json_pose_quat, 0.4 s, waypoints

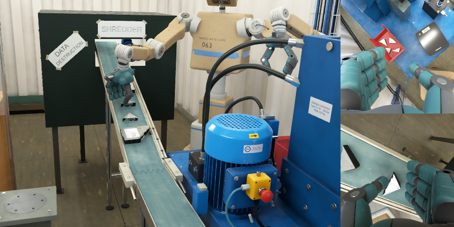R 649 -309 226, -20 -20 -96, -30 -92 26, 42, tips 0 -35 180, 43 33 183, 14 33 183, -14 33 183, -43 33 183. L 484 477 442, 32 16 -93, 3 -99 -17, 53, tips 0 41 180, 43 -38 184, 14 -38 184, -14 -38 184, -43 -38 184. Camera 2260 835 742, -85 -44 -29, -47 88 3
{"right": {"position": [0.649, -0.309, 0.226], "rotation": [0.118, 0.975, -0.166, -0.083], "gripper": 0.042, "thumb": [0.000, -0.035, 0.180], "index": [0.043, 0.033, 0.183], "middle": [0.014, 0.033, 0.183], "ring": [-0.014, 0.033, 0.183], "little": [-0.043, 0.033, 0.183]}, "left": {"position": [0.484, 0.477, 0.442], "rotation": [0.084, -0.983, 0.001, -0.165], "gripper": 0.053, "thumb": [0.000, 0.041, 0.180], "index": [0.043, -0.038, 0.184], "middle": [0.014, -0.038, 0.184], "ring": [-0.014, -0.038, 0.184], "little": [-0.043, -0.038, 0.184]}}

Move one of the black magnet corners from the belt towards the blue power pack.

{"right": {"position": [0.647, -0.312, 0.216], "rotation": [0.118, 0.976, -0.166, -0.082], "gripper": 0.041, "index": [0.043, 0.032, 0.183], "middle": [0.014, 0.032, 0.183], "ring": [-0.014, 0.032, 0.183], "little": [-0.043, 0.032, 0.183]}, "left": {"rotation": [0.085, -0.983, 0.002, -0.160], "gripper": 0.052, "thumb": [0.000, 0.040, 0.180]}}
